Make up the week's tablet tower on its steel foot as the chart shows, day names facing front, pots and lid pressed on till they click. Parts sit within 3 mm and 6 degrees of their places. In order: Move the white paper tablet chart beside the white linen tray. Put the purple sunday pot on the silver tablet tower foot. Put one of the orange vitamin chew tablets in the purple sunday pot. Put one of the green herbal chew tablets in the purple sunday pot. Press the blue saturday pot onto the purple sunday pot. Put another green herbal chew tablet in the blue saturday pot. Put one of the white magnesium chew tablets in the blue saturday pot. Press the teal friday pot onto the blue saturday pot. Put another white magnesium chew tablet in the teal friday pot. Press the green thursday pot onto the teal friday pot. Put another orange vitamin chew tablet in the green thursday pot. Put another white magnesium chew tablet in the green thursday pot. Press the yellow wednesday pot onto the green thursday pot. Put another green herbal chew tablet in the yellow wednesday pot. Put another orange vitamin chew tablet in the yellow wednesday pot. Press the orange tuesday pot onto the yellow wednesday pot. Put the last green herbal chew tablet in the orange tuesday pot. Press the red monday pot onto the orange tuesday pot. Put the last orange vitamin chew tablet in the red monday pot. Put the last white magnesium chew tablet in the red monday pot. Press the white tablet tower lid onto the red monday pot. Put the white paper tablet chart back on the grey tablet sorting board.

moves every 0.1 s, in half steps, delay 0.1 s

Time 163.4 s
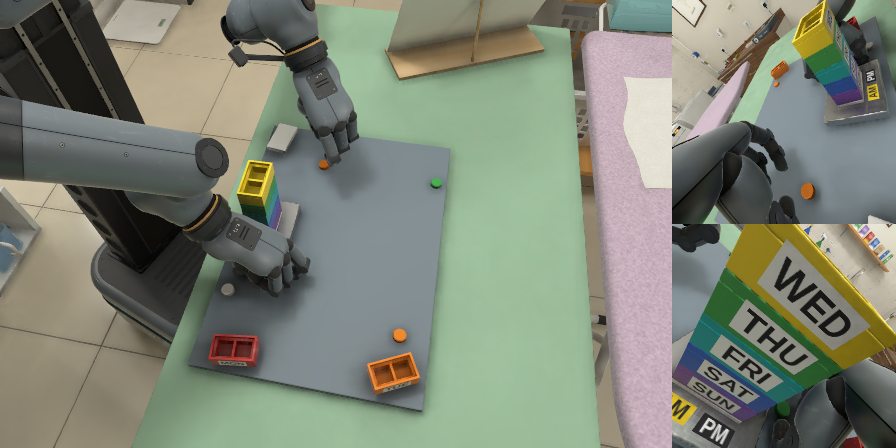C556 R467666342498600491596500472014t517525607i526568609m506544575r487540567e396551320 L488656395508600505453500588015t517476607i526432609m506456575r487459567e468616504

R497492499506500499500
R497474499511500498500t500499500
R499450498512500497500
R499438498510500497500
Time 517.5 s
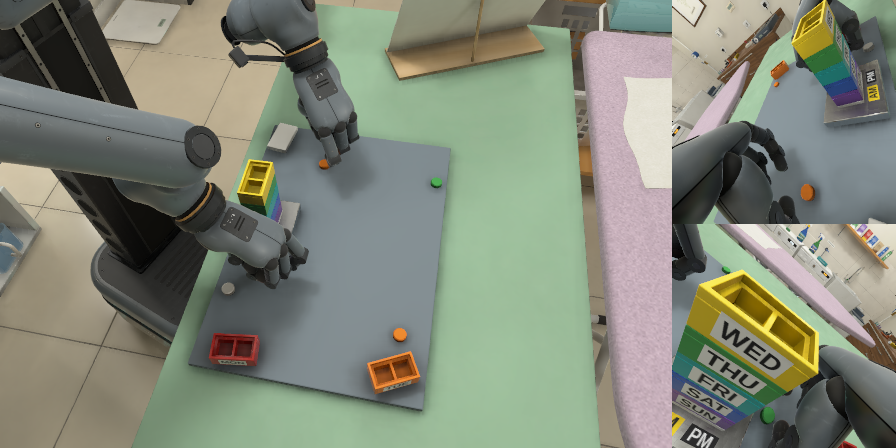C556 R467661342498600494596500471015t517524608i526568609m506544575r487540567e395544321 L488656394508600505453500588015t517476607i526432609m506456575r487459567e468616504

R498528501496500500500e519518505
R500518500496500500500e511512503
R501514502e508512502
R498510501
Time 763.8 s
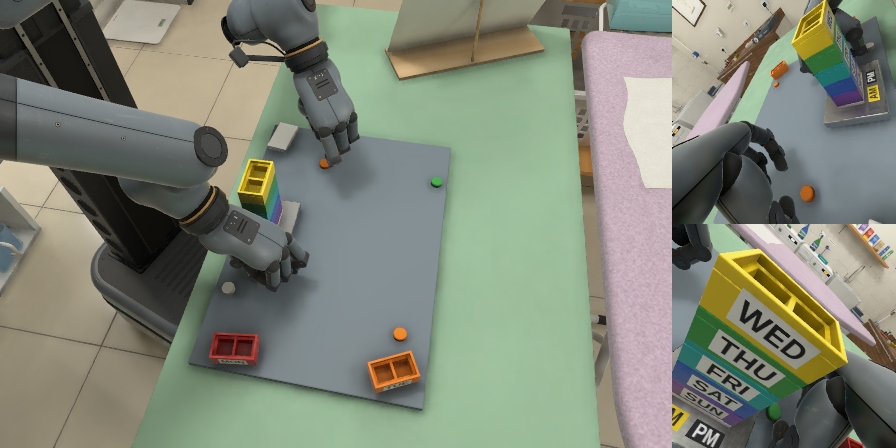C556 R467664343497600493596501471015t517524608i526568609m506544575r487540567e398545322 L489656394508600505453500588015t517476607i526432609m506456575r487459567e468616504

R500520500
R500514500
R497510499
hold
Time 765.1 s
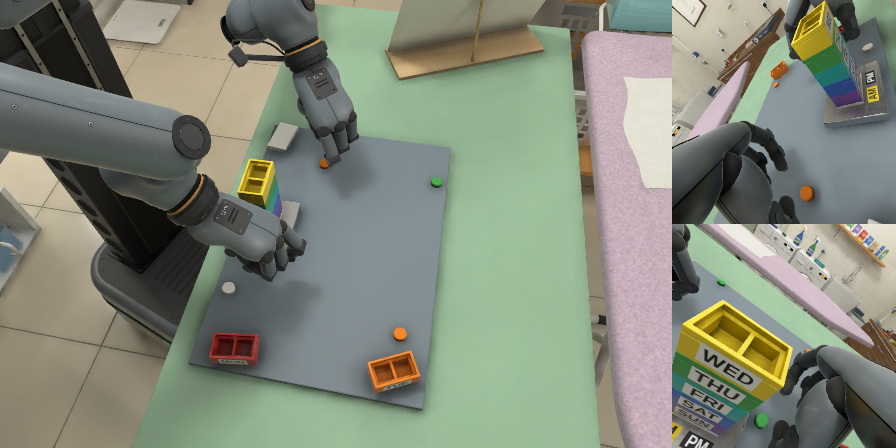C556 R467653343500600500596500470015t517524608i526569609m506544575r487540567e393538321 L488656394508600505453500588015t517476607i526432609m506456575r487459567e468616504

hold
hold
R501516502496500500500
R503534501492500502500
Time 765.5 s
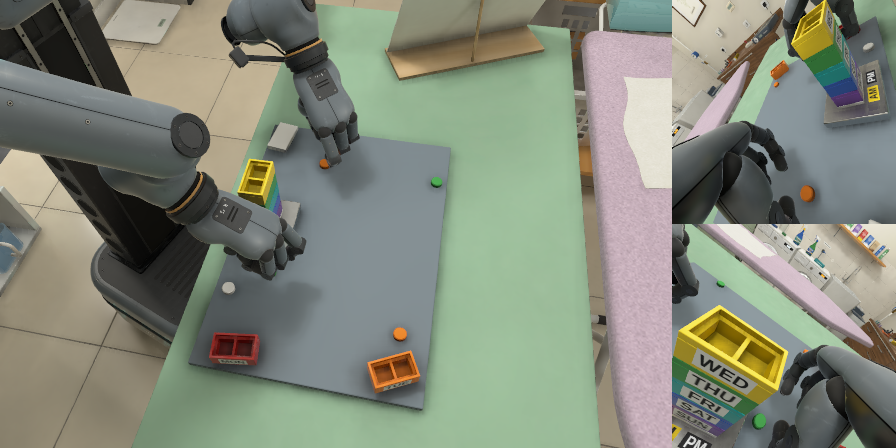C556 R467653343500600500596500470015t517524608i526569609m506544575r487540567e393537321 L488656394508600505453500588015t517476607i526432609m506456575r487459567e468616504

R503550501490500503500
R501554502490500503500
R500544500492500502500
R500528500
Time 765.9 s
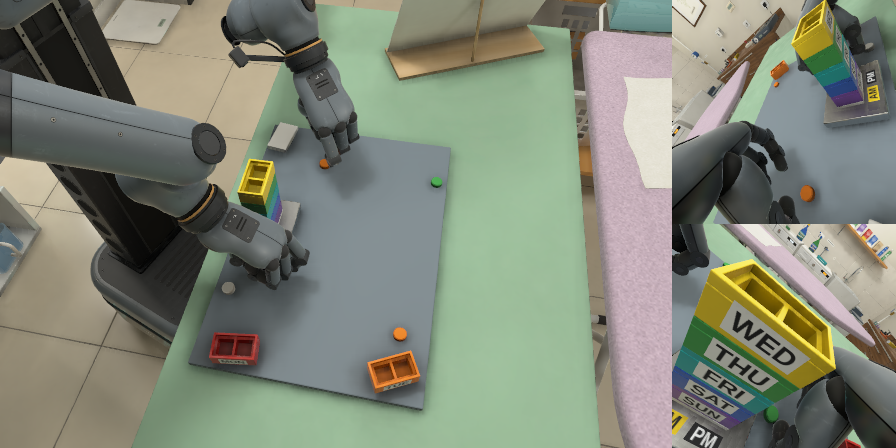C556 R467662343497600493596500471015t517524608i526569609m506544575r487540567e398545322 L488656394508600505453500588015t517476607i526432609m506456575r487459567e468616504

R500518500497500499500
R499512503
R497510502
hold
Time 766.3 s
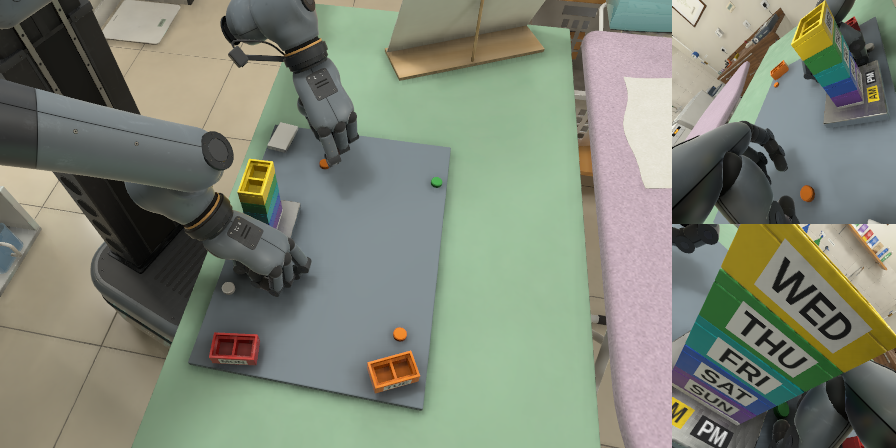C556 R467666343498600491596500471015t517525608i526568609m506544575r487540567e400548322 L488656394508600505453500588015t517476607i526432609m506456575r487459567e468616504

hold
R497494499507500500500i500500501
R497476499511500498500
R501452497512500497500
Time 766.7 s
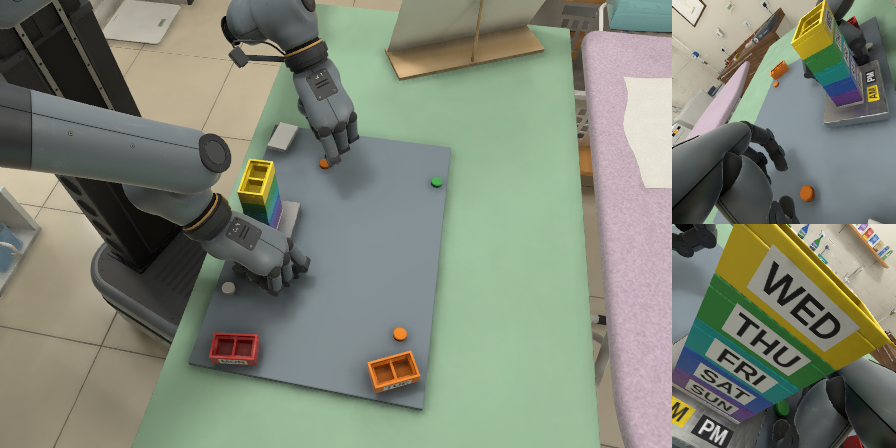C556 R467665343498600494596500470015t517524608i526568609m506544575r487540567e399548322 L488656394508600505453500588015t517476607i526432609m506456575r487459567e468616504

R500438500511500498500
R500444500506500499500
R500462500e492466507
R502482499
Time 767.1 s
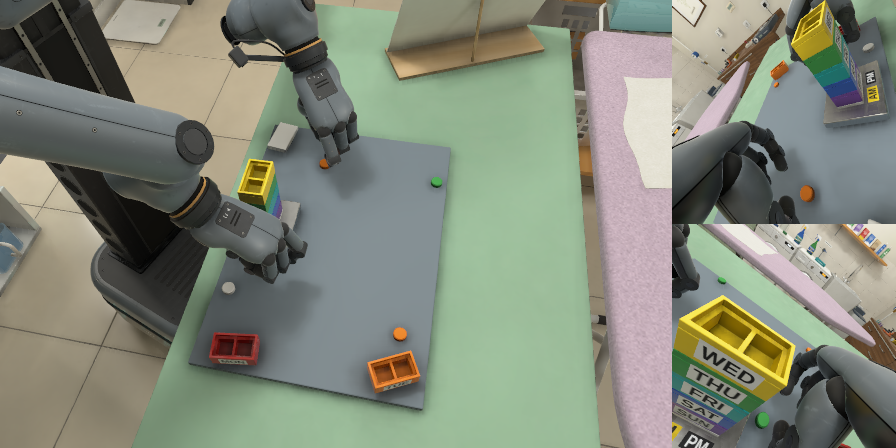C556 R467654343499600500595500470015t517524608i526568609m506544575r487540567e393539321 L488656394508600505453500588015t517476607i526432609m506456575r487459567e468616504

hold
R500500500
hold
R498502501
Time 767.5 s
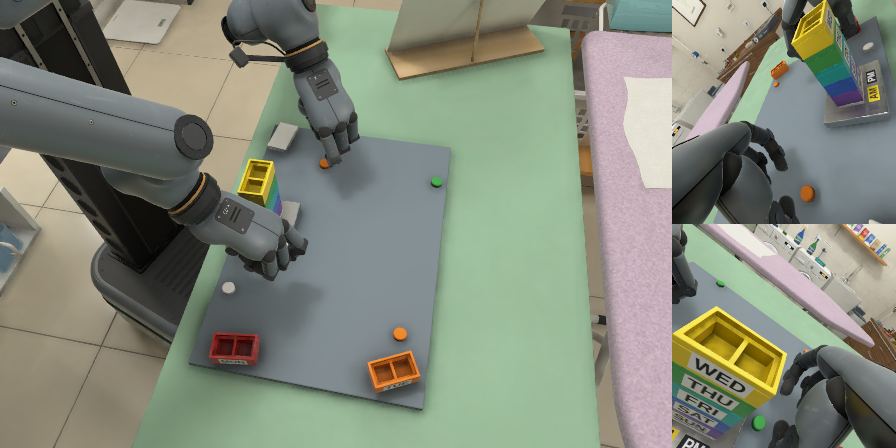C556 R467653343499600500596501470015t517524608i526568609m506544575r487540567e393537322 L488656394508600505453500588015t517476607i526432609m506456575r487459567e468616504

R499516503496500500500
R499532503492500502500
R498548501490500503500
R500554500491500501500
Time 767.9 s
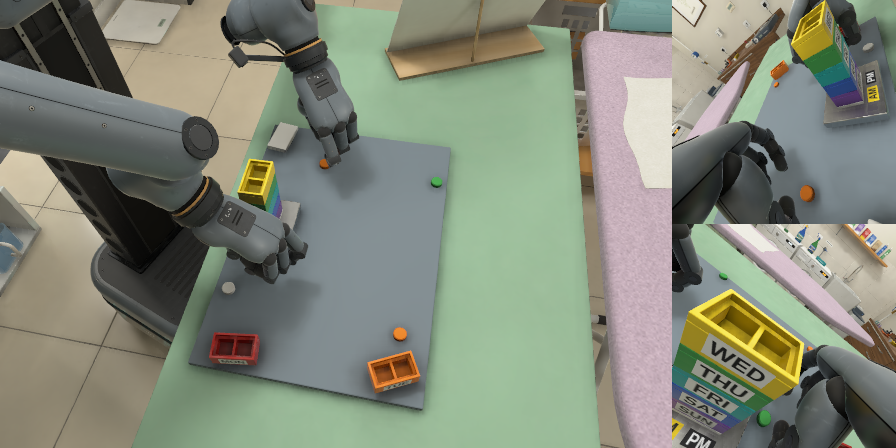C556 R467658343498600496596501471015t517524608i526568609m506544575r487540567e395540322 L488656394508600505453500588015t517476607i526432609m506456575r487459567e468616504

R501544502493500500500
R498528501494500501500
R500518500
R500512500
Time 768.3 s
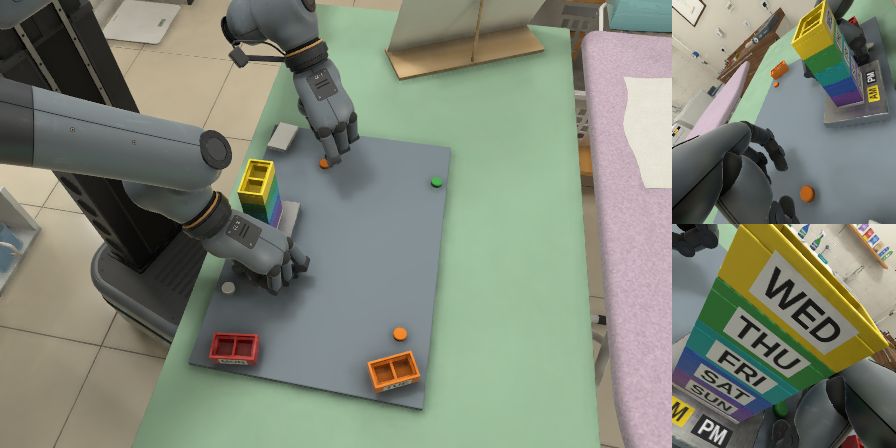C556 R467666343497600491596500470015t517524608i526568609m506544575r487540567e400547322 L488656394508600505453500588015t517476607i526432609m506456575r487459567e468616504

R498508501
hold
R498508501
hold
R498506501i500501501
R497492499506500499500
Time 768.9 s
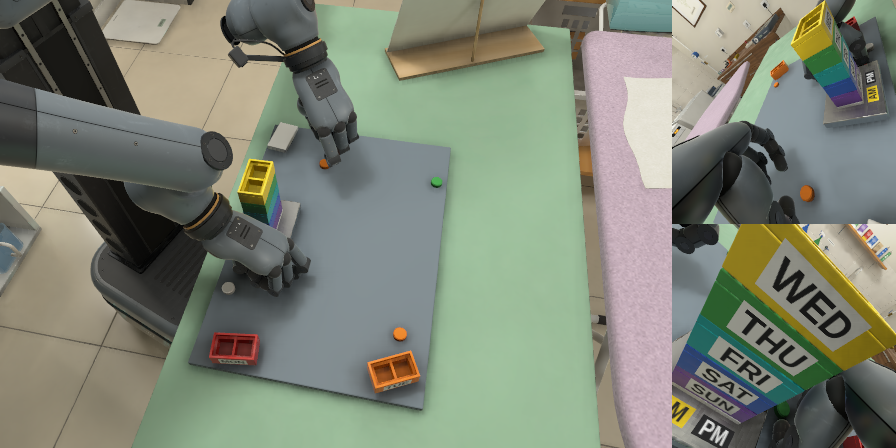C556 R467666343498600491596500470014t517524607i526567608m506544575r487540567e400548322 L488656394508600505453500588015t517476607i526432609m506456575r487459567e468616504

R497476499511500498500
R499452498511498496500
R500438500510498497500
R498446501506500499500
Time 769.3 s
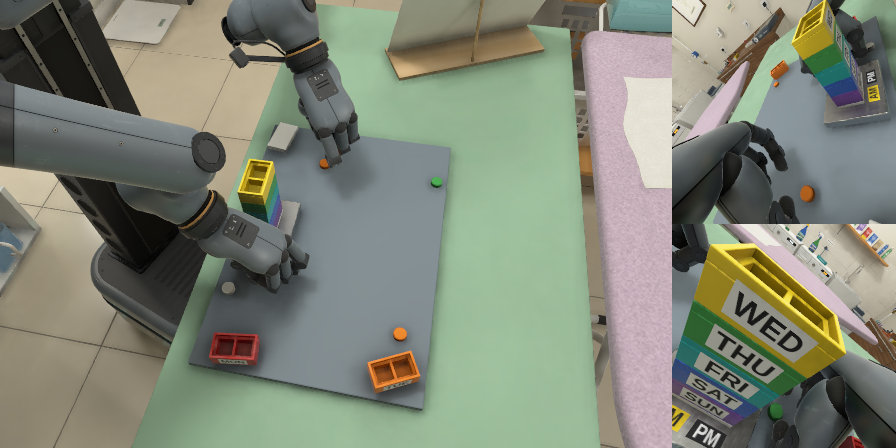C556 R467661343499600497596500471015t517524608i526568609m506544575r487540567e396544321 L489656394508600505453500588015t517476607i526432609m506456575r487459567e468616504

R500462500
R502482499
hold
hold
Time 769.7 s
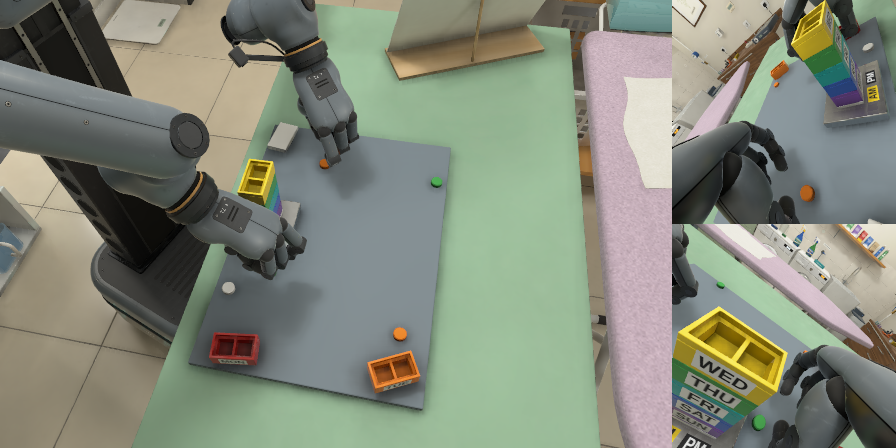C556 R467653343500600500596500471015t517524608i526568609m506544575r487540567e392538321 L488656394508600505453500588015t517476607i526432609m506456575r487459567e468616504

R498500501
R498502501
R500516500497500502500e516508504
R500534500492500502500e525520504
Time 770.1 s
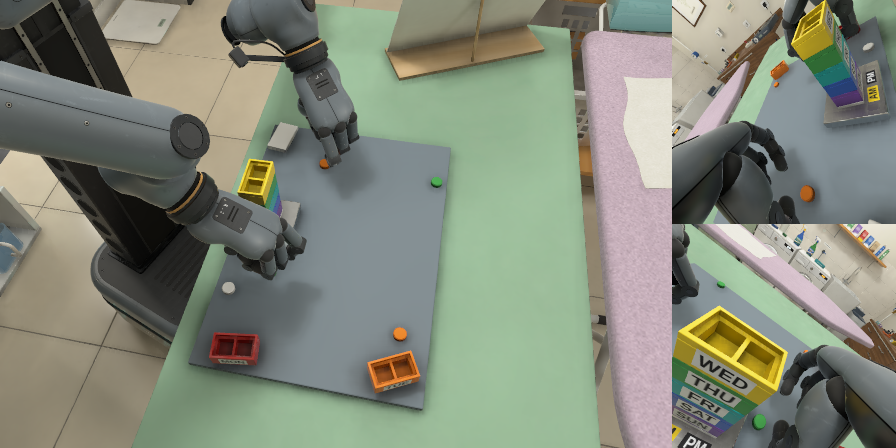C556 R467653343500600500596500471015t517524608i526568609m506544575r487540567e392538321 L488656394508600505453500588015t517476607i526432609m506456575r487459567e468616504

R501548502490500503500
R501552502490500503500
R501542502491500501500
R498530501
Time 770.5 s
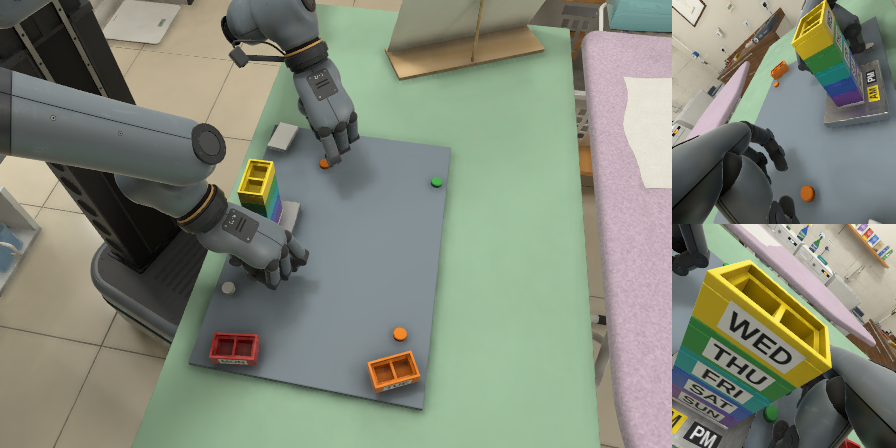C556 R467662343497600494596501471015t517524608i526568609m506544575r487540567e399544322 L489656394508600505453500588015t517476607i526432609m506456575r487459567e468616504

R498520501497500499500
R500512500498500501500
R498510501
hold
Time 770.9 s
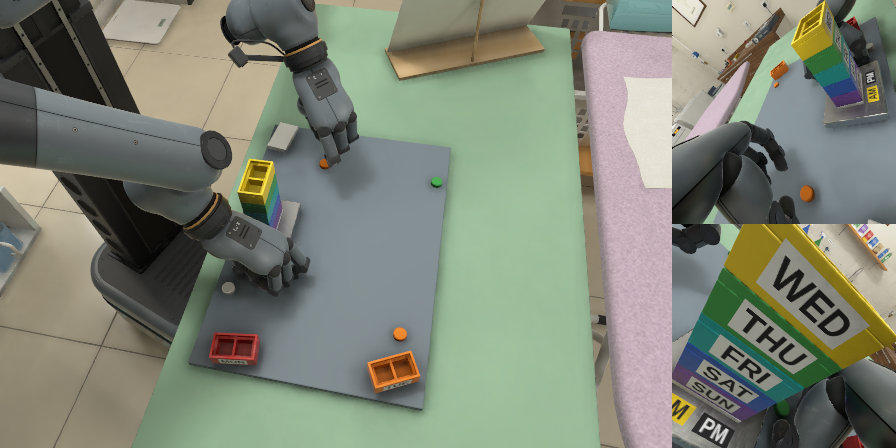C556 R467666343498600491596500471014t517525608i526568609m506544575r487540567e400548322 L488656394508600505453500588015t517476607i526432609m506456575r487459567e468616504

hold
R497492499506500499500
R497476499512500497500
R501452497512500497500
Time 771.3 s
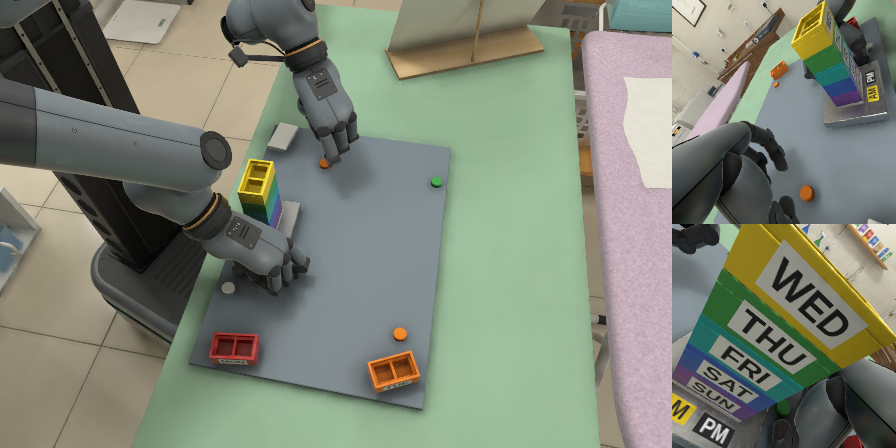C556 R467666343498600493596500471015t517525608i526568609m506544575r487540567e399547322 L488656394508600505453500588015t517476607i526432609m506456575r487459567e468616504

R499436498510500497500
R498444501506500499500
R501464502
R502482499
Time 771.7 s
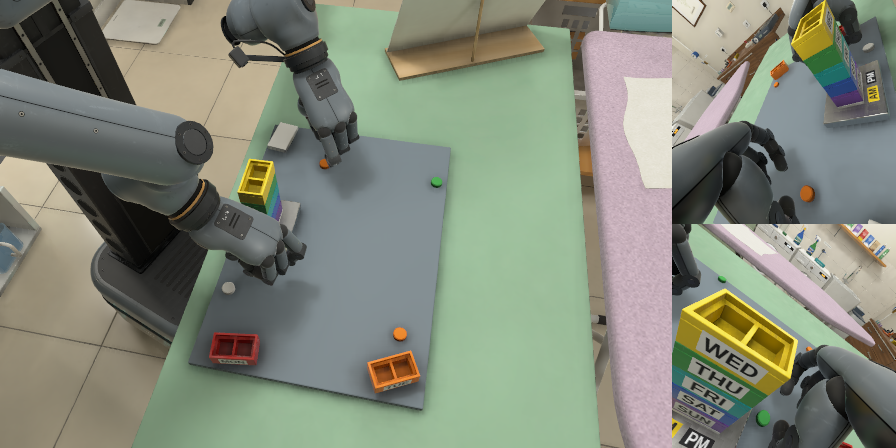C556 R467655343500600500596500471015t517524608i526568609m506544575r487540567e393539321 L488656394508600505453500588015t517476607i526432609m506456575r487459567e468616504

hold
hold
hold
R499516503496500500500
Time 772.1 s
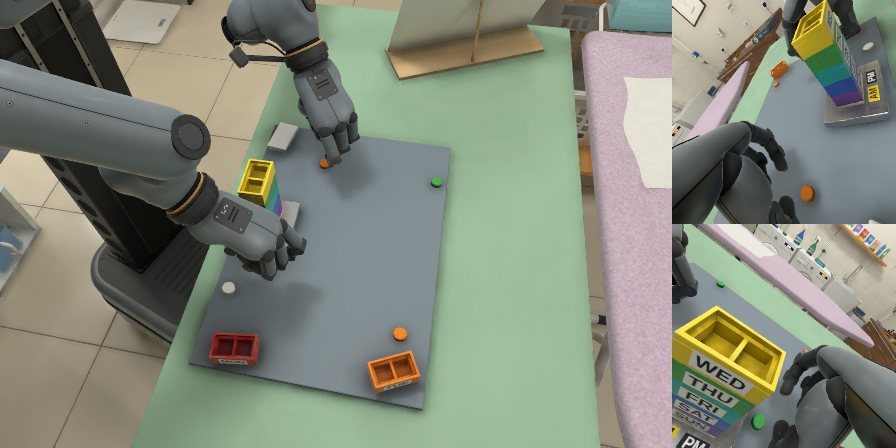C556 R467653343499600500596501471015t517524608i526568609m506544575r487540567e393537322 L489656394508600505453500588015t517476607i526432609m506456575r487459567e468616504

R500536504492500502500
R501550502490500503500
R503554501489500502500e530540503
R501544502e526532505
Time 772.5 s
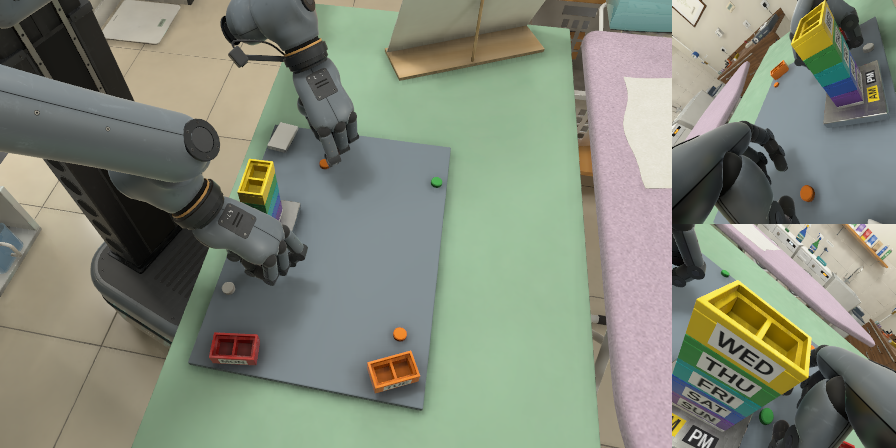C556 R467659343498600495596501471015t517524608i526568609m506544575r487540567e397542322 L488656394508600505453500588015t517476607i526432609m506456575r487459567e468616504

R499530503496500500500e519522505
R498518501e507518500
R498514501e502514499
R497510499
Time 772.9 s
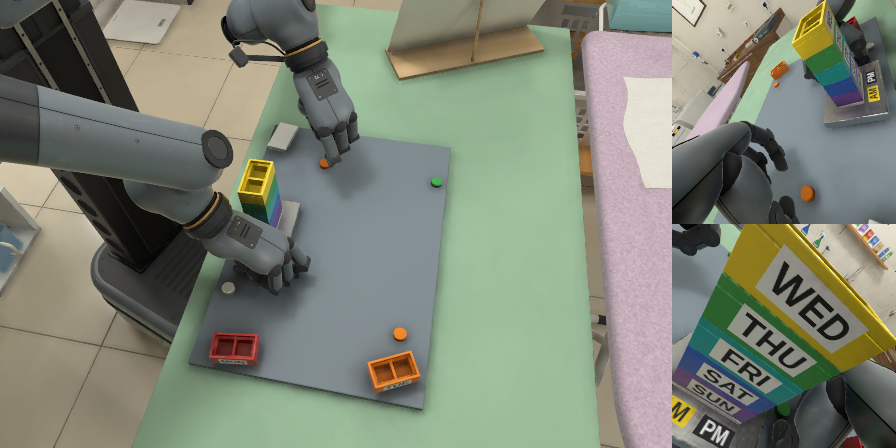C556 R467666343498600491596500471015t517524608i526568609m506544575r487540567e401547322 L488656394508600505453500588015t517476607i526432609m506456575r487459567e468616504

hold
hold
R499494498504500500500
R499476498511500498500
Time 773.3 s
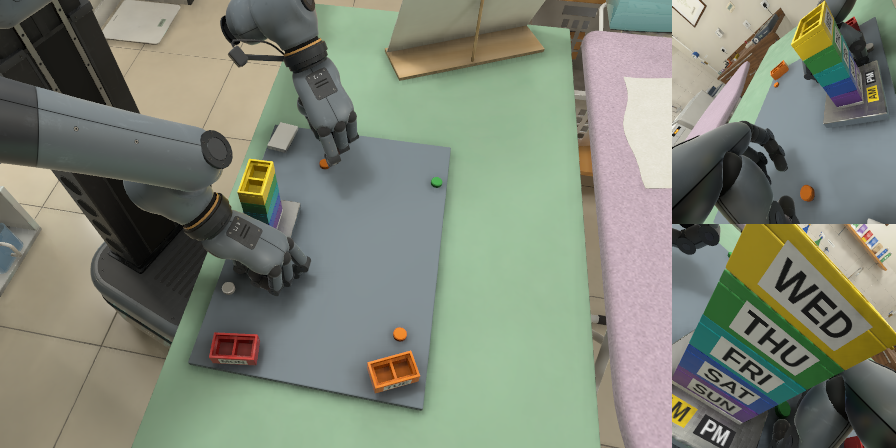C556 R467666343498600491596499471014t517525607i526568608m506544575r487540567e400548322 L488656395508600505453500588015t517476607i526432609m506456575r487459567e468616504

R499452498512500497500
R499438498511500498500
R498444501
R501462502
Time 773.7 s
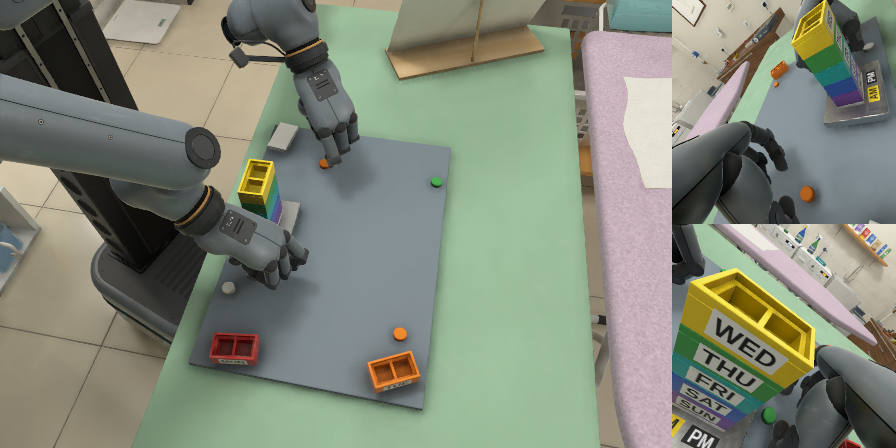C556 R467658343499600499596500471015t517524608i526569609m506544575r487540567e395541321 L488656394508600505453500588015t517476607i526432609m506456575r487459567e468616504

R500482500
hold
hold
R500500500
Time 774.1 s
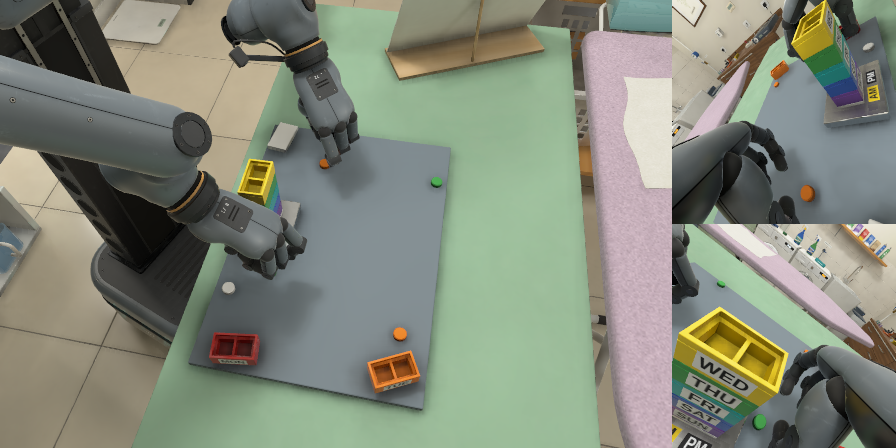C556 R467653343499600500596501471015t517524608i526569609m506544575r487540567e393537322 L489656394508600505453500588015t517476607i526432609m506456575r487459567e468616504

R501502502
R501516502496500500500
R500534500492500502500
R500548500490500503500
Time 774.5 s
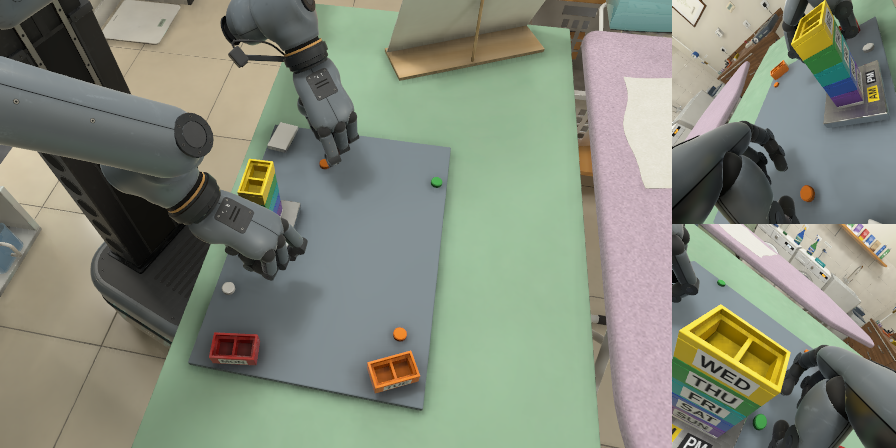C556 R467654343499600499596500471015t517524608i526569609m506544575r487540567e394538322 L488656394508600505453500588015t517476607i526432609m506456575r487459567e468616504

R500554500489500502500
R501544502493500500500
R501530502496500500500
R500518500
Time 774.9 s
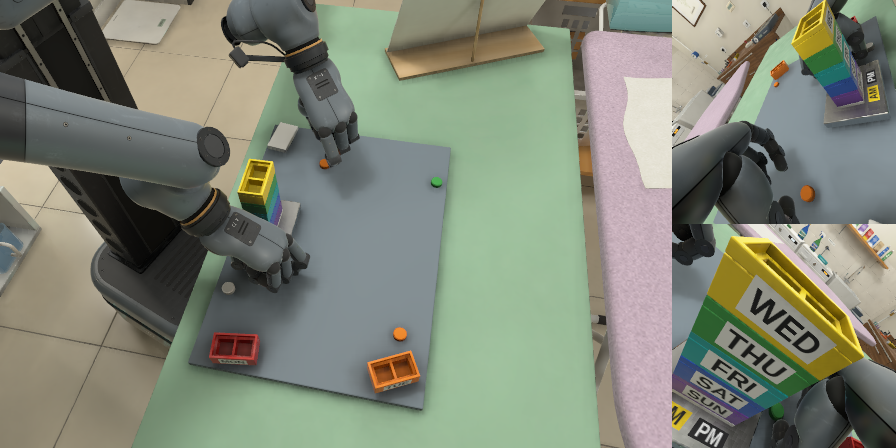C556 R467665343497600492596500471015t517524608i526569609m506544575r487540567e399546322 L488656394508600505453500588015t517476607i526432609m506456575r487459567e468616504

R498512501
R498510501
hold
hold
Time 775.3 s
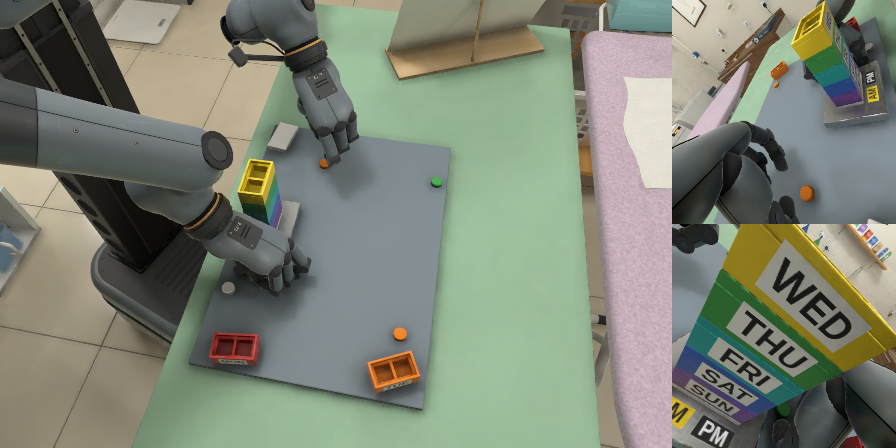C556 R467666343498600491596499470015t517525607i526568609m506544575r487540567e400548322 L488656394508600505453500588015t517476607i526432609m506456575r487459567e468616504

R497494499504500500500
R497476499511500498500e485474497
R499452498512500497500
R499436498510500497500
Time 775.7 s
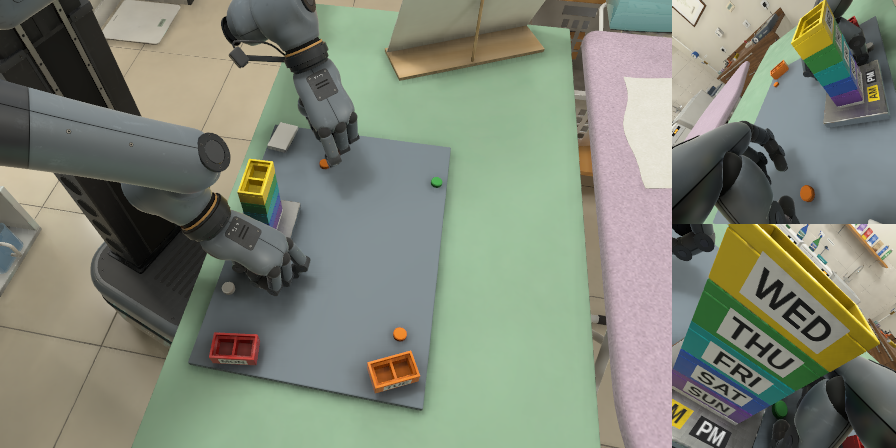C556 R467665343498600495596500470015t517524608i526568609m506544575r487540567e399546322 L488656394508600505453500588015t517476607i526432609m506456575r487459567e468616504

R498446501506498499500
R498464501e484478500
R502482499
hold
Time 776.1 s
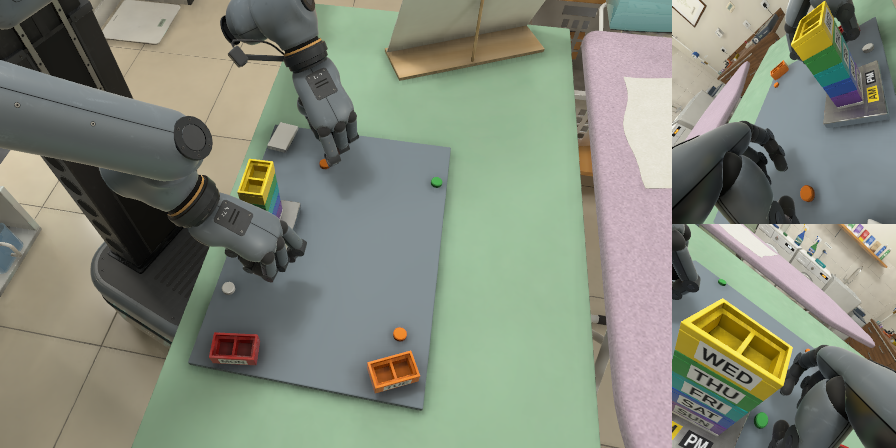C556 R467654343500600500596500471015t517524608i526569609m506544575r487540567e393538322 L488656394508600505453500588015t517476607i526432609m506456575r487459567e468616504

hold
hold
R499516503496502500500
R499534503492502502500
